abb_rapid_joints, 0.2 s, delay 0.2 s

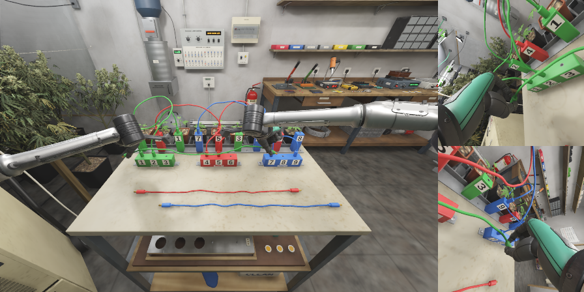R joints 116 31 -114 96 -123 91 -102, 583 -192 122, -2 -44 -90, 94 -32 13, 1, tips 15 37 125, 17 60 126, 7 45 62, -10 42 56, -22 41 51. L joints 89 57 -84 107 31 -93 61, 573 332 118, 4 47 -88, -93 -32 -21, 2, tips 15 -35 124, 16 -58 126, 7 -45 63, -10 -42 56, -22 -42 51. Torso joints 242. Base. Head 0 28. Camera 147 0 451, 81 0 -58, 0 -100 0
T_ROB_R: MoveAbsJ [115.8,30.8,-114.5,96.4,-123.3,90.8,-101.5], vmax, fine, tool0;
T_ROB_R: g_MoveTo 0.6;
T_ROB_R: Set_thumb [14.5,37.0,124.7];
T_ROB_R: Set_index [16.7,60.3,126.1];
T_ROB_R: Set_middle [6.7,45.0,62.5];
T_ROB_R: Set_ring [-9.8,42.0,56.4];
T_ROB_R: Set_little [-22.0,41.4,50.9];
T_ROB_L: MoveAbsJ [88.9,57.1,-84.4,106.9,30.7,-92.9,60.7], vmax, fine, tool0;
T_ROB_L: g_MoveTo 1.9;
T_ROB_L: Set_thumb [14.9,-34.6,123.9];
T_ROB_L: Set_index [15.8,-57.9,125.5];
T_ROB_L: Set_middle [6.8,-45.0,62.7];
T_ROB_L: Set_ring [-10.0,-42.0,56.1];
T_ROB_L: Set_little [-21.9,-41.7,50.7];
Set_torso [242.3];
Set_base [0.0,0.0,0.0];
Set_head [-0.1,28.2];

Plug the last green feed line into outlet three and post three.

T_ROB_R: MoveAbsJ [115.0,33.7,-108.0,94.1,-123.2,86.2,-87.9], vmax, fine, tool0;
T_ROB_R: g_MoveTo 0.0;
T_ROB_R: Set_thumb [17.5,52.0,119.7];
T_ROB_R: Set_index [18.5,45.1,120.9];
T_ROB_R: Set_middle [6.7,44.5,62.8];
T_ROB_R: Set_ring [-9.9,42.1,56.2];
T_ROB_R: Set_little [-21.6,41.4,50.9];
T_ROB_L: MoveAbsJ [85.4,58.5,-78.1,110.6,30.7,-94.4,82.5], vmax, fine, tool0;
T_ROB_L: g_MoveTo 0.0;
T_ROB_L: Set_thumb [15.9,-47.2,119.8];
T_ROB_L: Set_index [17.8,-44.6,120.5];
T_ROB_L: Set_middle [6.8,-45.1,63.2];
T_ROB_L: Set_ring [-10.2,-42.1,56.0];
T_ROB_L: Set_little [-21.4,-41.3,50.8];
